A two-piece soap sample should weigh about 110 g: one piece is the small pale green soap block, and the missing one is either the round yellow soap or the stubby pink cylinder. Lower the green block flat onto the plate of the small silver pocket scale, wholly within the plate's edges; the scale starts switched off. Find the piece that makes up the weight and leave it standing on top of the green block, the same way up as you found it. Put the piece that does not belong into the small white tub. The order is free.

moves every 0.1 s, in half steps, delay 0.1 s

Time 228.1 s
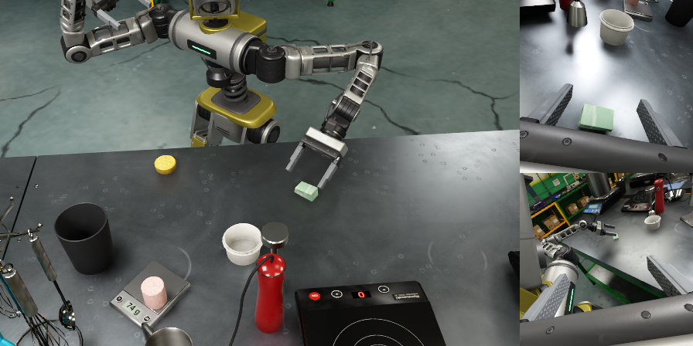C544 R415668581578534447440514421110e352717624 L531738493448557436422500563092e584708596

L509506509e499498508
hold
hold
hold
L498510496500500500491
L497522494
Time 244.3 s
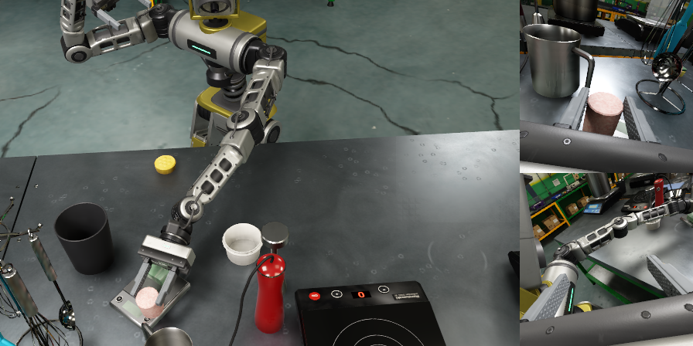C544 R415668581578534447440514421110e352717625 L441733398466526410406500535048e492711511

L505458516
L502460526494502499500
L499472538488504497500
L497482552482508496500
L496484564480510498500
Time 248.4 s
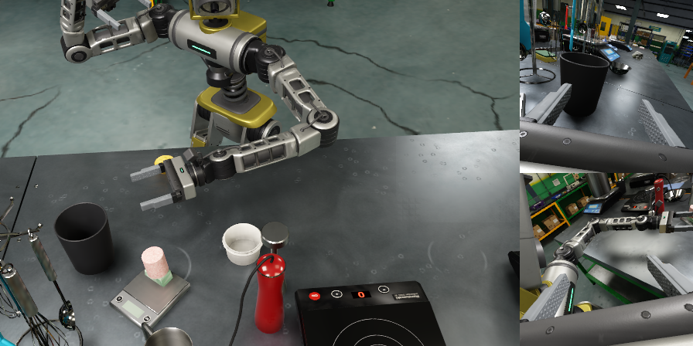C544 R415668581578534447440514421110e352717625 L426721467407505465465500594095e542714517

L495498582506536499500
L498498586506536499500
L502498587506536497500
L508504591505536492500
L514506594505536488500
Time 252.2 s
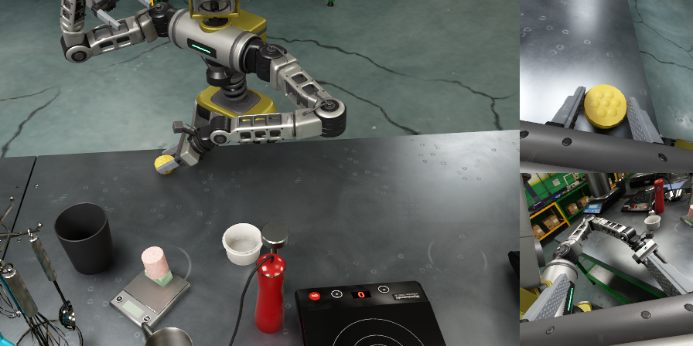C544 R415668581578534447440514421110e352717625 L432748519420560507508500600058e547707519

L500500500500500500500
hold
hold
hold
L500490500
L500478498
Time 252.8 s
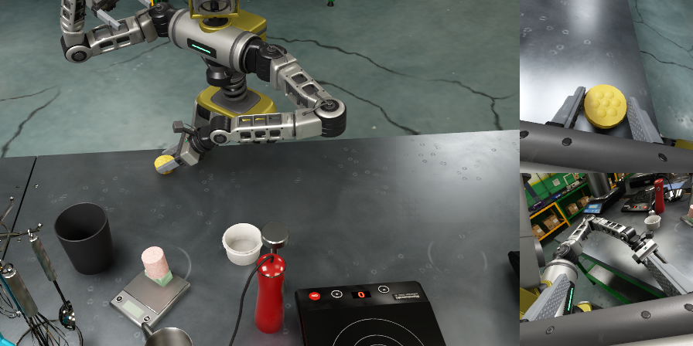C544 R415668581578534447440514421110e352717625 L432748519420560507508500600058e547707519

L502464496
L507458491500496500500
L518462476500488500500
L532468457500478500500
L546470440500470500500
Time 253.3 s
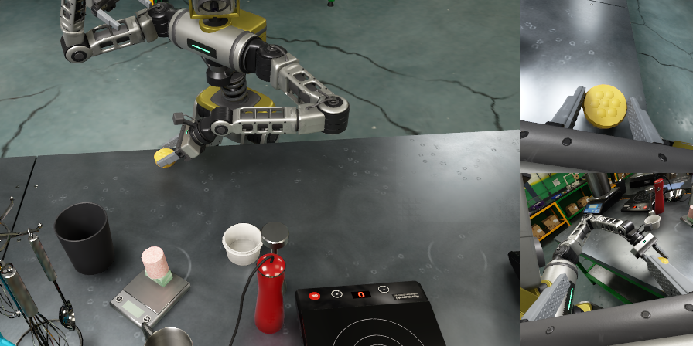C544 R415668581578534447440514421110e352717625 L433740517420560503504500600058e549705520

L553468428500464500500
L557468421500462500500
L561470419500462500500
L563474419500460500500
L563476419500460500500
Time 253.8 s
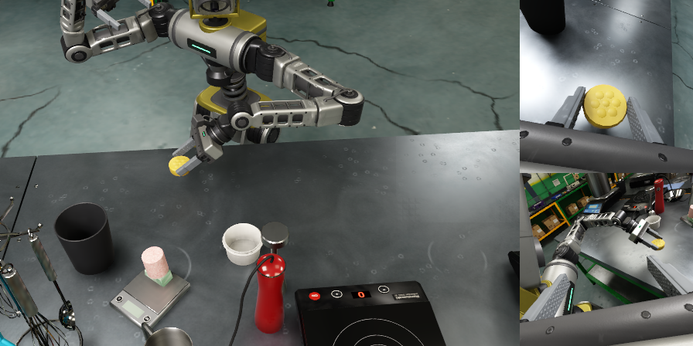C544 R415668581578534447440514421110e352717625 L448731498423560478473500596058e559705528

L563480419500462500500
L563486419500462500500
L566492418498460500500
L568498418498460500500
L567500420500462500500
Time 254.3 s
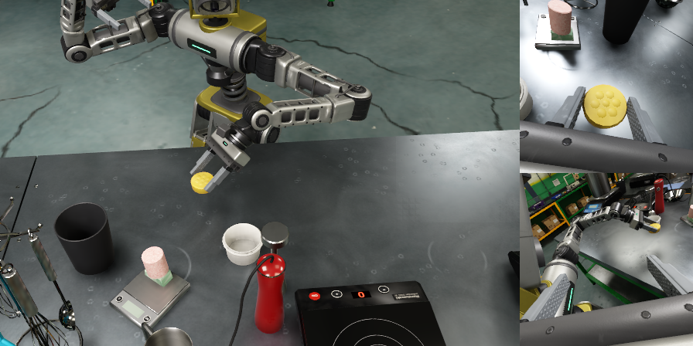C544 R415668581578534447440514421110e352717625 L465727476436560452440500580058e565705533

L565502422500464500500
L556504431500466500500
L547504444500472500500
L533504463500482498500
L520502478500488498500
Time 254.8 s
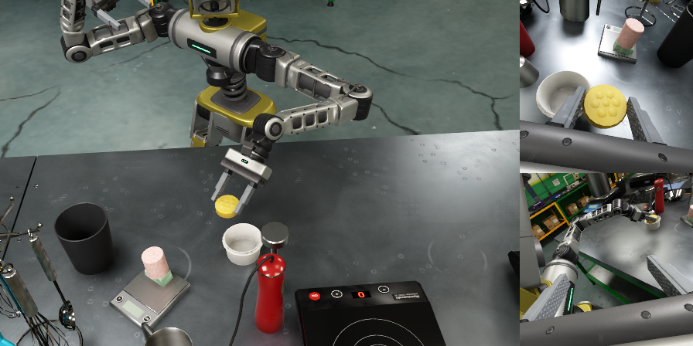C544 R415668581578534447440514421110e352717625 L481728456454560435418499557058e565706533

L509500489
hold
hold
hold
L505500492
L510502481
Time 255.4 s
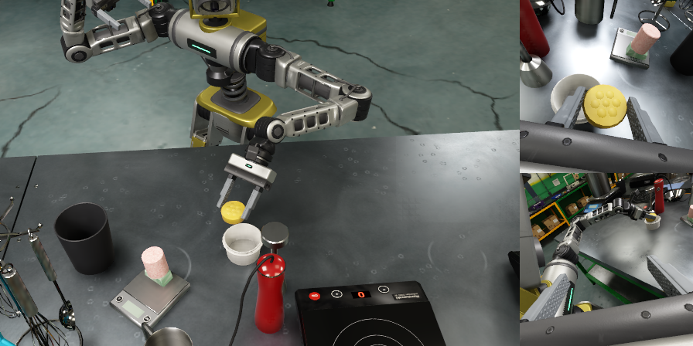C544 R415668581578534447440514421110e352717625 L484728453458561432415500553058e565706533

L519504464
L524506452
L522510458
L515518471
L507528485
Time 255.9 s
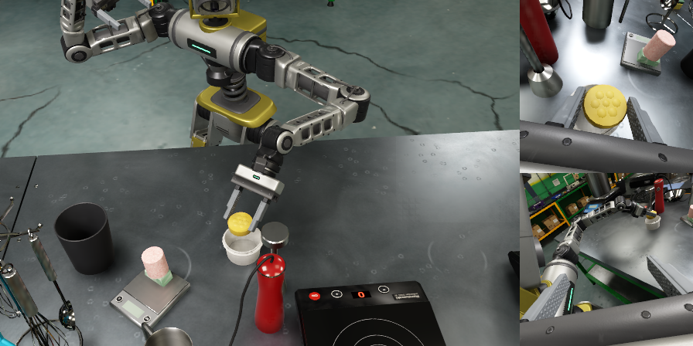C544 R415668581578534447440514421110e352717625 L489729444458561433415500553058e563706531

L503536494
L502530500
L502518500500500500510
L500508500500500500506
hold
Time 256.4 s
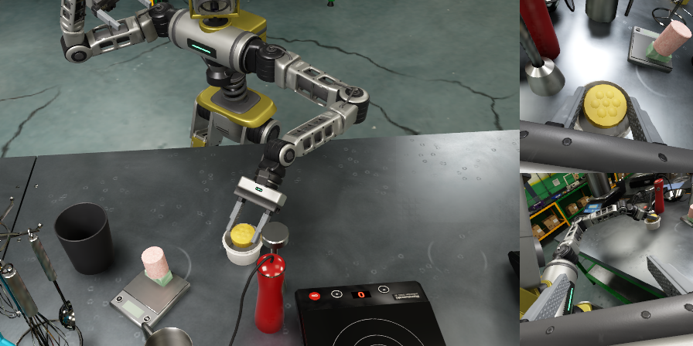C544 R415668581578534447440514421110e352717625 L490736442458561432415500553060e563707531

hold
hold
hold
L500490500
L500480502500500500540
L501466506500500500540
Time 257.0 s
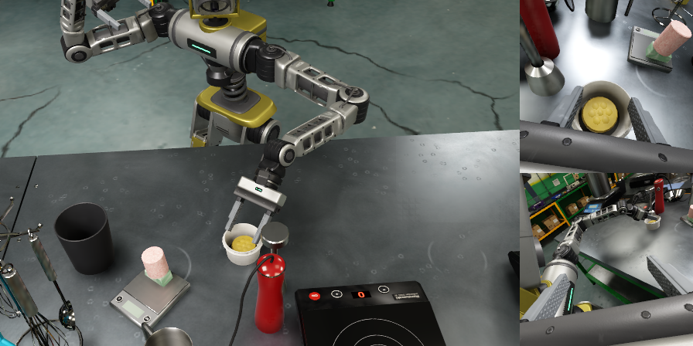C544 R415668581578534447440514421110e352717625 L490735442458560432415500553068e563706531

L503454514500500500540
L505444533500500500511
L505442551
L508440565
L508442569
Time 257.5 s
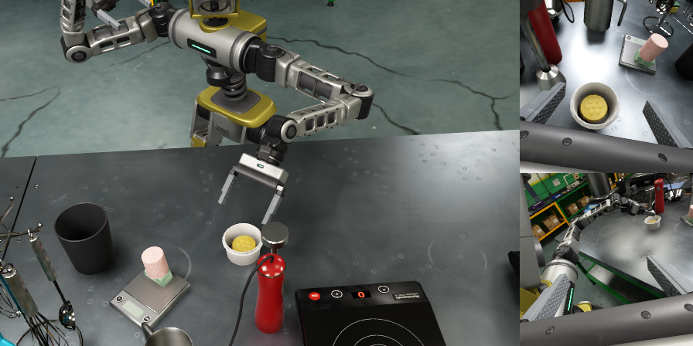C544 R415668581578534447440514421110e352717625 L491720453458560432415500553110e567705536

L507450561
L506460549
L505472533
L502484518
L499494508
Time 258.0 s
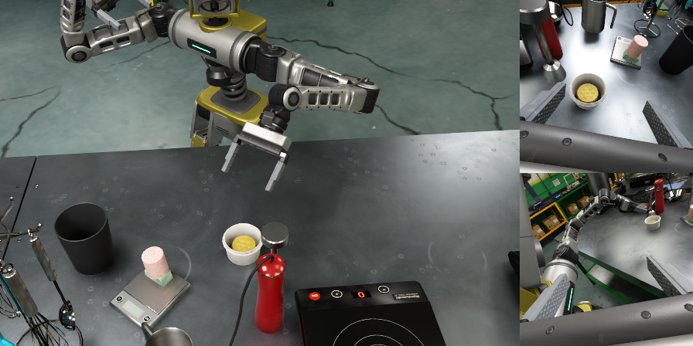C544 R415668582578534447440514421110e352717625 L493711464458560432415500553110e570705540

L500498502
hold
hold
hold
hold
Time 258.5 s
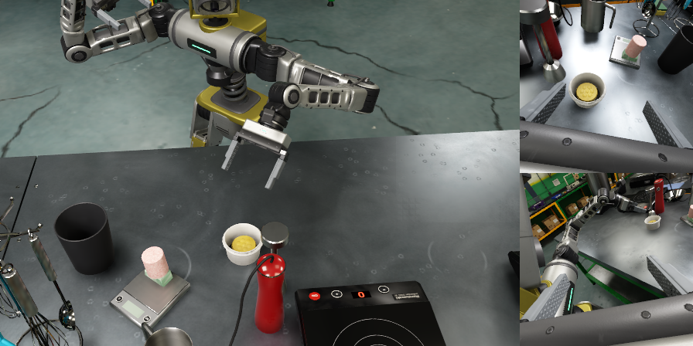C544 R415668581578534447440514421110e352717625 L493710465458560432415500553110e570705540

hold
hold
hold
hold
hold
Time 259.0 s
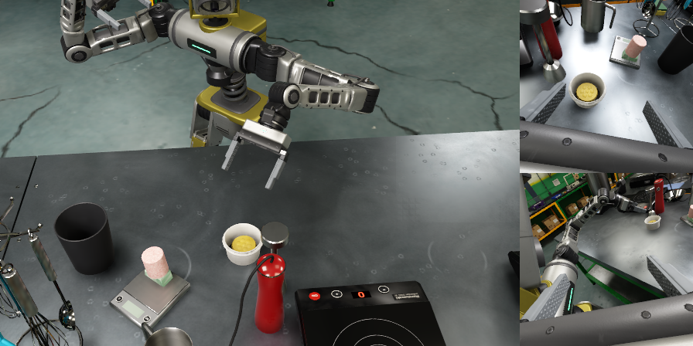C544 R415668581578534447440514421110e352717625 L493711465458560432415500553110e570705540

done
